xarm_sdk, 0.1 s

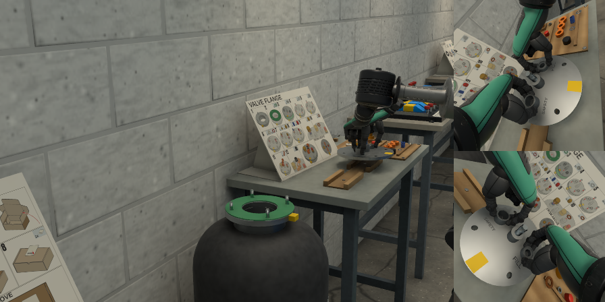R 489 -188 65, 0 0 -100, 93 38 0, 21, tips 15 29 124, 25 64 125, 4 65 125, -10 43 56, -22 42 51. L 491 -80 71, -1 0 -100, -65 76 1, 22, tips 15 -28 124, 24 -66 125, 5 -65 125, -10 -42 56, -22 -42 51. Base. Camera -120 1715 567, 53 -81 -26, -84 -54 -3
right.set_servo_cartesian([489.5, -188.0, 64.6, -179.8, -0.1, 112.0])
right.set_gripper_position(185)
right.move_thumb(14.9, 28.7, 124.0)
right.move_index(24.8, 64.0, 125.4)
right.move_middle(4.1, 65.2, 125.1)
right.move_ring(-10.0, 42.5, 55.8)
right.move_little(-21.6, 41.6, 50.7)
left.set_servo_cartesian([491.0, -79.9, 70.9, 179.6, -0.4, -139.7])
left.set_gripper_position(198)
left.move_thumb(15.2, -28.0, 123.8)
left.move_index(24.1, -65.7, 125.3)
left.move_middle(5.3, -65.1, 125.3)
left.move_ring(-9.8, -42.2, 55.9)
left.move_little(-21.8, -41.6, 50.8)
base.move(0.0, 0.0, 0.0)

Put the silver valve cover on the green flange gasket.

right.set_servo_cartesian([477.3, -157.0, 82.1, -179.8, 0.0, 112.1])
right.set_gripper_position(53)
right.move_thumb(19.2, 65.0, 108.1)
right.move_index(20.8, 44.0, 117.7)
right.move_middle(5.0, 47.2, 117.0)
right.move_ring(-10.1, 42.7, 55.6)
right.move_little(-21.2, 41.6, 50.6)
left.set_servo_cartesian([478.8, -48.6, 85.9, 179.7, -0.3, -140.0])
left.set_gripper_position(69)
left.move_thumb(18.4, -63.5, 108.0)
left.move_index(21.1, -46.7, 118.2)
left.move_middle(5.2, -47.3, 116.9)
left.move_ring(-9.9, -42.4, 55.7)
left.move_little(-21.5, -41.7, 50.7)
base.move(-0.1, 0.1, 0.0)
